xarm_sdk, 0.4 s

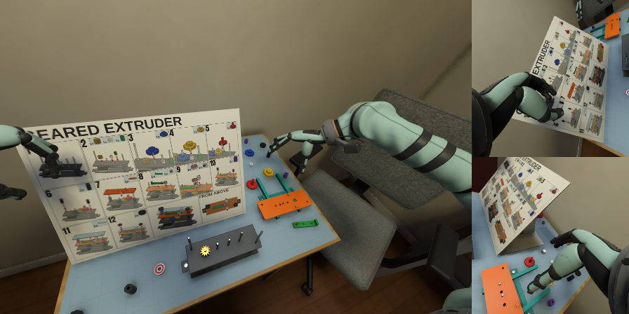R 482 -315 149, -11 32 -94, 84 54 9, 81, tips 13 -10 103, 18 89 104, 3 90 105. L 464 160 254, 1 0 -100, -76 65 -1, 28, tips 13 -19 104, 20 -60 106, 5 -60 105. Base. Head -21 29. Camera 236 -34 481, 63 -32 -71, -35 -93 11
right.set_servo_cartesian([481.7, -314.8, 149.3, 174.8, -18.9, 124.4])
right.set_gripper_position(850)
right.move_thumb(12.6, -10.4, 103.3)
right.move_index(17.8, 89.0, 104.3)
right.move_middle(3.4, 89.6, 105.3)
left.set_servo_cartesian([463.5, 159.9, 253.8, -179.6, 0.1, -130.6])
left.set_gripper_position(293)
left.move_thumb(12.9, -19.3, 104.2)
left.move_index(19.7, -59.6, 105.7)
left.move_middle(4.8, -59.8, 105.3)
base.move(0.0, 0.0, 0.0)
head.move(-21.4, 29.2)

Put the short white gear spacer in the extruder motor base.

right.set_servo_cartesian([508.2, -293.9, 107.1, 176.0, -13.1, 130.4])
left.set_servo_cartesian([462.8, 160.0, 254.2, -179.5, 0.1, -130.7])
left.set_gripper_position(297)
left.move_thumb(13.1, -19.4, 104.2)
left.move_index(19.7, -60.2, 105.7)
left.move_middle(4.8, -59.9, 105.3)
base.move(-0.1, 0.0, 0.0)
